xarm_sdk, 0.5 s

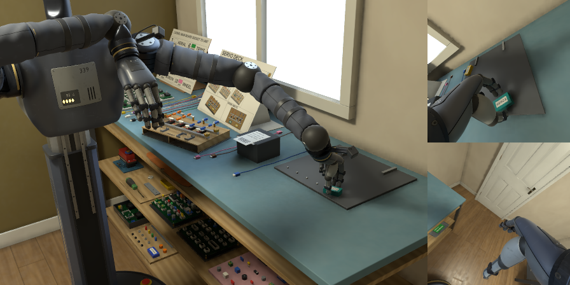R 435 73 1168, 0 0 -100, 100 0 0, 96, tips 15 -12 123, 21 106 124, 4 106 125, -13 107 122, -28 104 102. L 509 615 831, 0 0 -100, 37 -93 0, 39, tips 15 -20 124, 24 -74 125, 7 -73 125, -10 -40 66, -21 -39 60. Base. Camera 1423 -330 1544, -79 46 -40, 52 85 -5
right.set_servo_cartesian([434.9, 73.2, 1167.9, -180.0, 0.0, 90.0])
right.set_gripper_position(850)
right.move_thumb(14.9, -12.1, 123.1)
right.move_index(21.1, 105.7, 124.2)
right.move_middle(3.9, 106.3, 125.3)
right.move_ring(-12.6, 106.7, 121.6)
right.move_little(-28.2, 104.4, 102.2)
left.set_servo_cartesian([508.8, 614.6, 831.5, -179.9, 0.0, 21.5])
left.set_gripper_position(347)
left.move_thumb(15.0, -19.6, 124.4)
left.move_index(23.6, -74.2, 125.3)
left.move_middle(6.6, -73.4, 124.9)
left.move_ring(-9.6, -39.7, 66.2)
left.move_little(-21.0, -39.0, 59.6)
base.move(0.0, 0.0, 0.0)

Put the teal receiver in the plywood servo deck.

right.set_servo_cartesian([434.8, 73.1, 1167.9, -180.0, 0.0, 90.0])
right.move_thumb(14.9, -12.0, 123.1)
left.set_servo_cartesian([509.0, 615.5, 830.1, -179.9, 0.0, 21.5])
left.set_gripper_position(265)
left.move_thumb(15.0, -24.6, 124.4)
left.move_index(23.6, -69.2, 125.3)
left.move_middle(6.6, -69.4, 124.9)
left.move_ring(-9.6, -39.6, 66.2)
left.move_little(-21.1, -39.2, 60.0)
